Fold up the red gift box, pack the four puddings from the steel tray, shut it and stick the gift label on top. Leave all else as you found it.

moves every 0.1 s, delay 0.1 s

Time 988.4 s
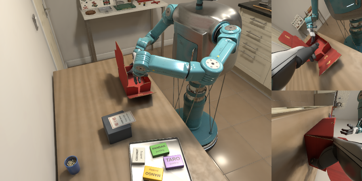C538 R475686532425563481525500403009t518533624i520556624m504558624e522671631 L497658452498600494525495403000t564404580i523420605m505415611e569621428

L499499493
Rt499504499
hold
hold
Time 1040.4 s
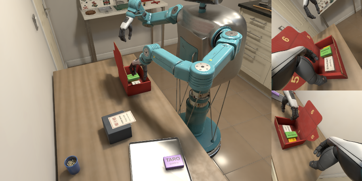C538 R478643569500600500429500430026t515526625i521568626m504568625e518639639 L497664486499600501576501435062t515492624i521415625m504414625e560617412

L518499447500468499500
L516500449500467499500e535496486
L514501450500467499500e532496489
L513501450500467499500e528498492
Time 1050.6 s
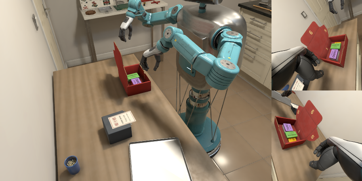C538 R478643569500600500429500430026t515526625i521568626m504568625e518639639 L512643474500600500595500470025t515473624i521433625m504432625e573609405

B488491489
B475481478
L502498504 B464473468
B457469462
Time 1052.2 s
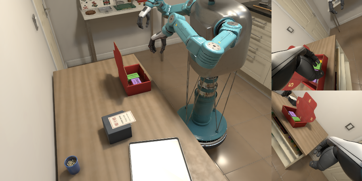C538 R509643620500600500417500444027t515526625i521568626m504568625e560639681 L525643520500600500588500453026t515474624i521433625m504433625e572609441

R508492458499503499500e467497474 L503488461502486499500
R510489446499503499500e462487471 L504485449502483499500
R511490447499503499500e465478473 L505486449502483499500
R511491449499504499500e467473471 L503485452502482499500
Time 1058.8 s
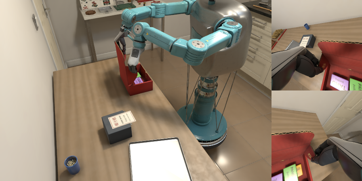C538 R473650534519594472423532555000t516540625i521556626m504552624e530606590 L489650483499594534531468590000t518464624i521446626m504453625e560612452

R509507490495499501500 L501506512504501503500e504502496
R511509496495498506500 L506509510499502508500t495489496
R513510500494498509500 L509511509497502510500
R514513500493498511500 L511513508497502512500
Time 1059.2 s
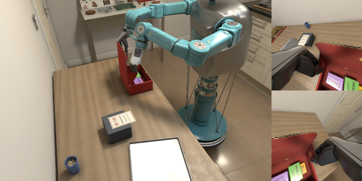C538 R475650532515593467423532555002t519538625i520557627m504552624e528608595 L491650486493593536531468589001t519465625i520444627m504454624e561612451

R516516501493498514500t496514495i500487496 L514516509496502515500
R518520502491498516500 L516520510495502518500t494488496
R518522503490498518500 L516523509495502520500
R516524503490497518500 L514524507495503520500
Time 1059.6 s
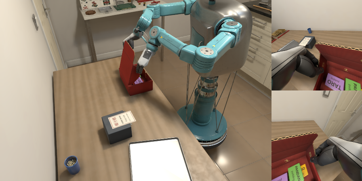C538 R481655535491590458417516553002t519537625i521557627m504552624e524614610 L497655487469591528537484592001t519466625i520446626m504454624e568617444

R514525504492495519500 L513525505494504519500t493487496
R512525504493494519500t495515495 L512526504493506519500
R511525504494493518500 L511526504492506518500e516518494
R509521502495494514500 L508522504493505514500e511514496
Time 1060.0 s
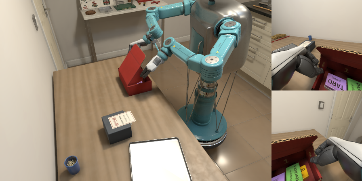C538 R486663537467580450413495549002t518537625i521557627m504552624e524622620 L502663488444580521542505591002t517466625i520446626m504454624e576624439

R505514501497496507500 L503514502497504507500
L500508501
Rt494516495
hold
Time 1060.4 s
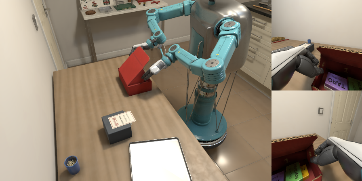C538 R487667538459574446413486547003t519537626i521557627m504552624e525627623 L503666488436574520543514589002t517467625i520446626m504454624e579628438

Rt495513496i500490497 Lt495487496i500509497
Rt498505499i500496499 Lt495489496i501508497m500499500
Rt500500499i500501500 Lt496490497i501507498m500499501
Rt500499500m500502500 Lt496491497i500506498
Rt500499499i500502500m500503500
Rt499498499i500502499m500504500 Li500505498m500499500
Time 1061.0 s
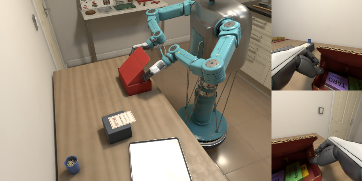C538 R487667538460574446413487547006t520534626i521559627m504552623e525627623 L503667488436574519543513589004t518468625i521446626m504453624e579628438

Rt498496499i500506499m500506500 Lt496491498
Rt497491499i499513499m500511501 Lt496492498
Rt497491499i499513498m500513501
Rt498494500i500507499m500509502
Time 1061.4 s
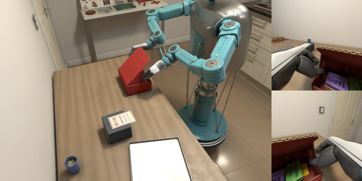C538 R487668537461575446412488546017t518530625i521565626m504560624e525627624 L503667488436574520543513589004t518468625i522446626m504452624e579628438

Rt498498500i500500499m500504501
Ri501497501
R500499500t499500500i500498500m500501500
R507492504501500500500
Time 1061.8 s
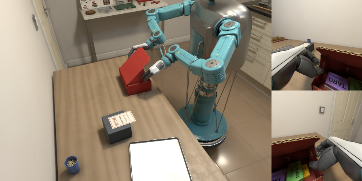C538 R487668537462575446412488545030t516524625i521571625m504568625e525627624 L503667488436574520543513589004t518468625i522446626m504452624e579628438

R514483509502499499500t500498500i500501500m500502500
R510479519509494496500t500498500i500502500m500503500
R499480529516489492500t500498500m500502500e498469529
R489482534520484491500e500464536
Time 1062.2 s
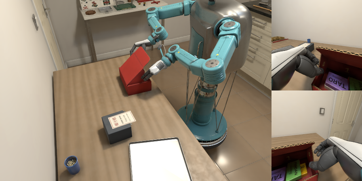C538 R491663540463576447411488544031t515524625i521570625m504570625e524624627 L503667488436574520543513589004t518468625i522446626m504452624e579628438

R485482532520480492500t500498500i500501500m500501500e504466535
R487482525518476495500t500493500i500507500m500507500
R492480518515473498500t500488500i500512500m500512500
R499481511513471501500t500487500i500513500m500513500
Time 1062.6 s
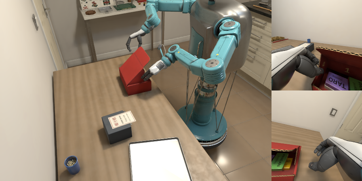C538 R488655555487593466401491513037t515521625i521573625m504573625e526610641 L503667488436574520543513589004t518468625i522446626m504452624e579628438

R504479506510470503500
R506479503508470503500
R507480501507470503500e506487513
R508481499507470504500e505487509
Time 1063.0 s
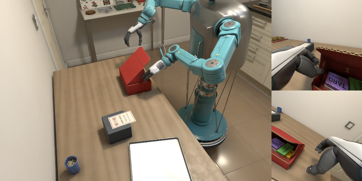C538 R490647558497597477405490470062t515508625i521586625m504586625e529604649 L503667488436574520544513589004t518468625i522446626m504452624e579628438

R510481497505469505500
R511482491502469506500
R512484485499470506500
R513486478496470506500
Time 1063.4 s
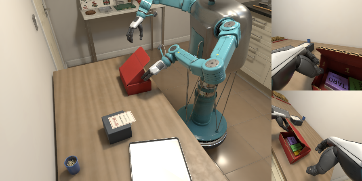C538 R493639558499599483424489436063t515508625i521586625m504586625e531600652 L503667488436574520544513589004t518468625i522446626m504452624e579628438

R514487473493470507500
R514488471491471507500
R513489470491471507500
R512492468491472507500
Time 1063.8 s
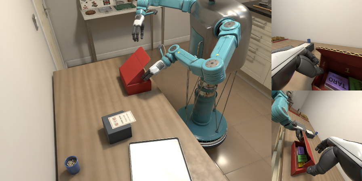C538 R499633546498597475464476410063t515508625i521586625m504586625e529604648 L503667488436574520543513589004t518468625i522446626m504452624e579628438

R512497466491474506500e492519471
R510506466493479504500e493519468
R506513468495485502500e495519468
R503512479497492500500e498513479
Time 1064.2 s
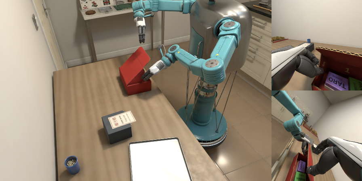C538 R504631531501593464501464407063t515508625i521586625m504586625e525612636 L503667488436574520543513589004t518468625i522446626m504452624e579628438

hold
hold
hold
hold
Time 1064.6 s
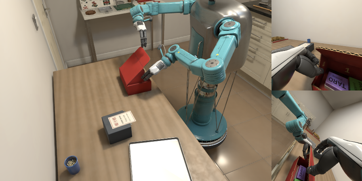C538 R504634526504592461507461408063t515508625i521586625m504586625e524615631 L503667488436574520543513589004t518468625i522446626m504452624e579628438

hold
hold
R499500500
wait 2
R507503498500501501500
R513508497500503501500 Lt497494498i499503499
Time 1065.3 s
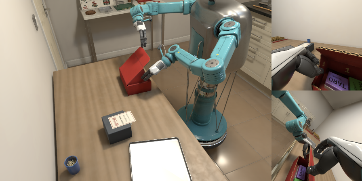C538 R504634526504592461507461408063t515508625i521586625m504586625e524615631 L503667488436574520544513589004t518468625i522446626m504452624e579628438

R509515497 Lt499498500i500501500
R500520498500502500500 Lt500501500i500499500
R494517498 Lt500502500i500499500m500498500
R492511497 Lt499502500i500498500m500497500
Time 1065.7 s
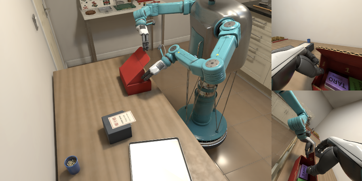C538 R507640525501592461504461408063t515508625i521586625m504586625e524617632 L503667488437575521544513589006t518469626i522445626m504452624e579628438

R494505498 Lt499502500i500497500m500496500
Lt499505500i500492500m500492501
Lt498508499i500485500m500485501
L502499501t498499499i500496499m500494500
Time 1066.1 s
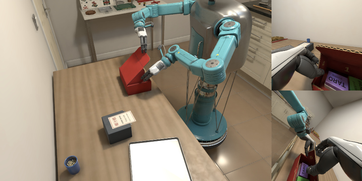C538 R505642524502592461504461408063t515508625i521586625m504586625e524619631 L503668489437575521545512589015t518473625i522439626m504445625e579628438

L509492504t498501499i500497499m500493500
L517484505499501498500t499500499m500496500
L520481494496506491500t499508500i499494500m500490501
Ri500499500 L519482480493511483500t499505500
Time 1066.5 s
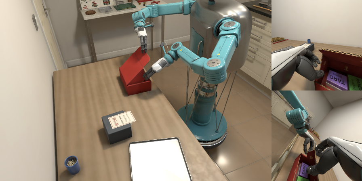C538 R505642524502592461504461408063t515508625i521586625m504586625e524619631 L507664490438576521545513588024t516474624i522434625m504437625e580627437

L514482469491516480500t500502500
L508482466490520481500i500498500m500498500
L499484469491523484500t500505500i500493500m500493500
L491488475492526487500t500511500i500488500m500488499
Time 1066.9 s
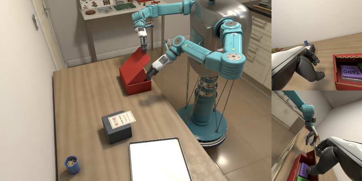C538 R505642524501592461504461408063t515507625i521586625m504586625e524619631 L513657477466592520569510572035t515478624i521428625m504429626e593617430

L483492481493528490500t500516500i500484500m500484500
L478494486494529492500t500518500i500483500m500483500
L476496490495529493500t500518500i500485500m500482500
R501502500 L475497491496529493500t500518499i500486500m500482500e483494504
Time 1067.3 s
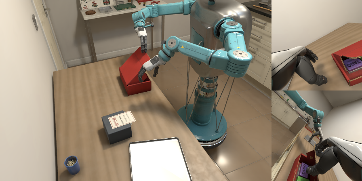C538 R505642524501592461504461408063t515507625i521586625m504586625e524619631 L508654470485597520590504544066t515493625i521412626m504412626e597614429

R507510502 L474498491496529494500t500513498i500490499m500487499e478494506
R513519505i500499501 L474498492496529494500i500492498
R515524506 L474499496496530495500
R514524505 L474500501496530496500m500499500
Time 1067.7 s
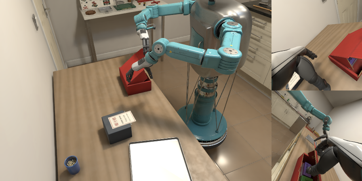C538 R508647525501592461504461408064t515507625i521586626m504586625e525621633 L496652467504599516600496498096t515511623i521399626m504394625e588612432

R514526505e502508508 L474503510495530499500
R512526504 L474505519495530503500
R510527504 L474507526496529505500
R509528503i500499499 L474509530496529506500
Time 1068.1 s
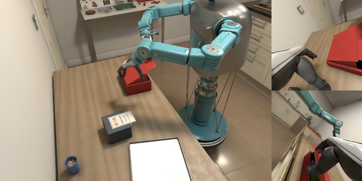C538 R513656526501592461504461408063t515507625i521586626m504586625e526625637 L487653471510599508592494461096t515512623i521399626m504393625e573613440

R507528503 L474510531496529506500
R505527502 L475509532496529507500
R503517501 L475509532496529507500
Ri501498500 L475511531496529506500
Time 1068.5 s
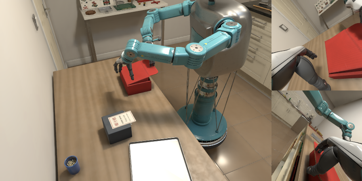C538 R516668528502592461504461408064t515507625i521586625m504586625e527631638 L477657484503600501569499427096t515512623i521399626m504393625e559616453

Ri500499500 L477516532497525505500
L481522532498520505500
Ri500500501 L488529528498511503500
L494530522
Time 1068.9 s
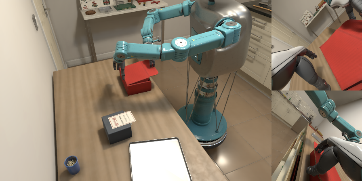C538 R517669528501592461504461408063t515507625i521586625m504586625e528632638 L467665500494600498536500407096t515512623i521398626m504393625e547618473

L498520512
L499507504500500501500
Ri500500499
hold
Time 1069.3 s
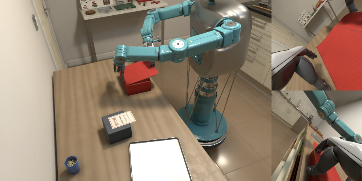C538 R517669528502592461504461408063t515507625i521586626m504586625e528632638 L466672504493600497535500406096t515512623i521398626m504393625e545622478

R500501500
hold
hold
R500501500
hold
hold
Rm500499500
hold
hold
Ri499500501
Rm501499500
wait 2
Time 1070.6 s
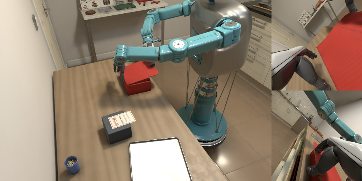C538 R517669528502592461504461408064t515507625i521586626m504586625e528632638 L466672504493600497535500406096t515512623i521398625m504393625e545622478

Rm500499500
hold
Ri501500500
Ri501500499
hold
hold
Rm499499500
hold
hold
hold
hold
hold
Rm500499500
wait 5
Rm501499500
hold
R501504500 L501505501
R502511501 L504515504500500499500e504506496
R502517501500499500500 L506519504e504508494
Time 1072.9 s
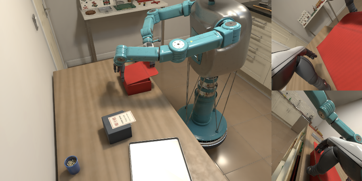C538 R517670528501592461504461408063t515507625i521586625m504586625e528632638 L466672504493600497535500406096t515512623i521398625m504393625e546622478

R499519501 L504512502e503505495
R497517499 L501504501
R495513498m499500500
R492509498 Lt502500500
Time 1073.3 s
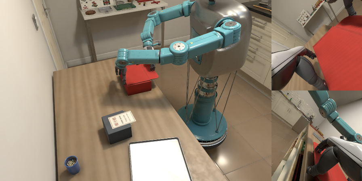C538 R517676528502592461505461408063t515507625i521586625m505586625e529636638 L468677505494600497535499406096t514512623i521398625m504393625e546624476

R490507497 L500501500501500500500
R489502497m498500501 Lt503500500
R490493498e496492496 Lt504500500i501495498
R491485498t497502499e495486497 Lt505500500
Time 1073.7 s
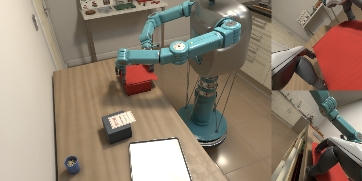C538 R515678527502592460506460409065t517507625i521586625m506586624e529638636 L468677505494600498535500406096t512512622i520398625m504393625e546624476

R492480497t496503500i500498501 Lt506500500i503494498
R492475497t495508500i500495501m500498500 Lt505499500i504493497
R490473496t492504500i499500500m501500500 Lt505497501
R487475495t491505500i500502500 Lt506497501i505493497
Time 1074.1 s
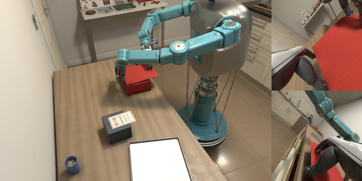C538 R512671527502592461504461408066t523504624i521584626m504586625e527633636 L468677505494600498536500407096t514512622i519397625m504393625e546624476

R485479494t489506501 Lt506496501i505492497
R483484494t488508501 Li506492497
R482490493t486510501 Lt507497501
R484499494t484512500 Li507493497
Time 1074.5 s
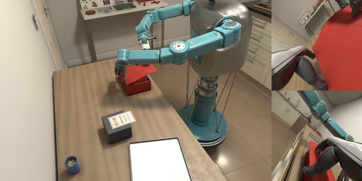C538 R508663526502592462503462408070t526501624i521586626m504586625e526629634 L468677504493600497537500407096t514509623i519395624m504393625e546624476

R488511496t483515500m499500501
R491520497t481516500 Lt509498501
R494525498t480517499 Li508493497
R499523499t486510498e501507497 Lt509498501i509494497
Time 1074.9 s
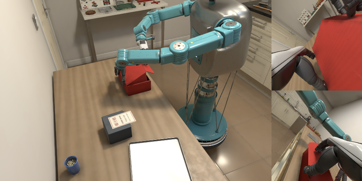C538 R506664524502591459504459409064t519507625i521586626m506585624e527632632 L467677504493600498537500407096t513509623i519394624m504394625e546624476

R501520502t502497500m497503502e501505500
R500518502t507492501m496504502 Lt509499500
R500517501t508492501
R500514501m495504501 Li503496498
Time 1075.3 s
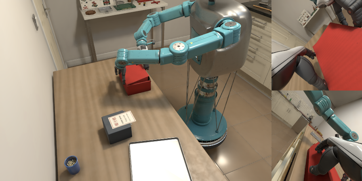C538 R507673525502592461506461408058t510512624i521586626m507584625e528636632 L468677505494600498536500407096t515508623i524393624m504394625e546624476

Rt502498500
Rm495505500 Li502496498
Rm495505500 Li502497498
Rm495505500 Lt509500500i501497498
Rm495505501 Li501497498
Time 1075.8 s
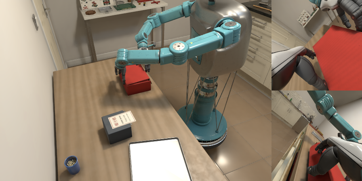C538 R509676525503592461506461408062t515508624i521586626m504585625e528638633 L468677505493600498535500406096t515508623i523393624m504394625e546624476

Rm495505501 Li501497498
Li501497498
Li501496498
Rm495506501
hold
Lt509499500
Rm496506501 Li502495497
Lt508500500
Rm496507501
hold
Li502495497
Lt508500500
Rm496508501 Li502495497
Lt507500500i502495497
Rm497508501 Li502495497
Li502495497
Li502495497
Li502495497
Rm496509501
Lt507500501
Li502494497
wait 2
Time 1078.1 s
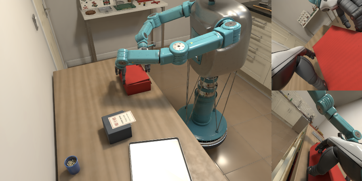C538 R509676525503592461506461408063t515508624i521586626m504586625e528638633 L468677505494600498535500406096t514508623i521392623m504394625e546624476

Lt507499500
hold
hold
Li502495497
Li502495497
Lt506500500i502495497
Li502495497
Rm496508500 Li502495497
Li502495497
Li502495497
Li502495497
Li502495497
Li502495497
Li502495497
Li502495497
Li502495497
Li502495497
Rm497507501 Li502495497
Li502495497
Rm496506501 Li502495497
Li502496497
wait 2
Li502495497
Li502495497
R495498499 Li502495497
R495492499
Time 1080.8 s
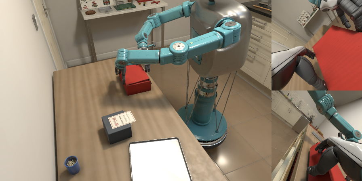C538 R509676525503592461506461408063t515508624i521586626m504586625e528638633 L468677505494600498535500406096t513507623i521393623m504394625e546624476

R494485498m496506501
R493481498
R492481498
R491481498 Lt507500500
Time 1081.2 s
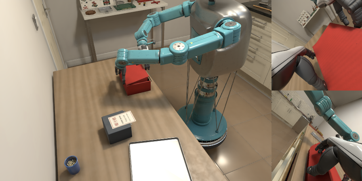C538 R508671525503592461506461408063t515508624i521586626m504586626e527636633 L468677505494600498535500406096t513507623i521392623m504394625e546624476

R490482497
R489483497
R488483496m496506501e497487496
R488483496
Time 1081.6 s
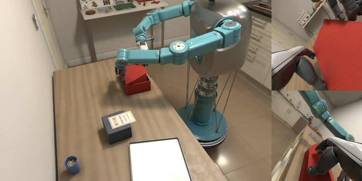C538 R506664524503592461507461408063t515508624i521586626m504586626e526632632 L468677505493600498535500406096t513506622i521392623m504394625e546624476

R489487496
R491493497 Lt508501501
Rm497505501
Li503495497
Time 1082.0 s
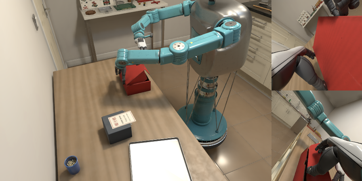C538 R504659524502592461506460408063t515508624i521586626m504586626e525629630 L468677505493600498535500406096t513507623i521392623m504394625e546624476

R496502499
hold
hold
Rm497505500 Li502495497
Li502495497
Li502495497
Li502496497
hold
hold
Rm497505501
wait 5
Rm497504502
hold
hold
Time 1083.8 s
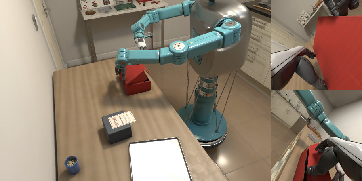C538 R503659524502592460506460408063t515508624i521586626m504586625e525629630 L468677505494600498535500406096t513507623i521392623m504394625e546624476

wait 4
Li502495497
Rm497505500 Li502495497
Li502495497
Li502495497
Li502495497
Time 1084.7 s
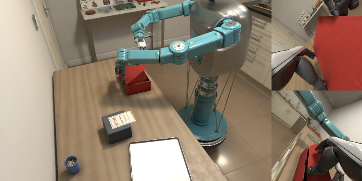C538 R503659524502592460506460408063t515508624i521586626m504586625e525629630 L468677505494600498535500406096t513507623i521392623m504394625e546624476

Rm497504501 Li502496497
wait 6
Li501495497
Li501495497
hold
Li502495497
Li502495497
Li502495497
Li502495497
Rm497503501 Li502496497
hold
Lt507500500
hold
hold
Li503495497
Li503495497
Li503495497
hold
R495503499500497500500 Li502495497
R493503499498491499500t500499500i500501500m498505501 Li502495497
R493503499495489499500 Li502495497
R494503499494490499500t500498500i500502500m498507501 Li502495497
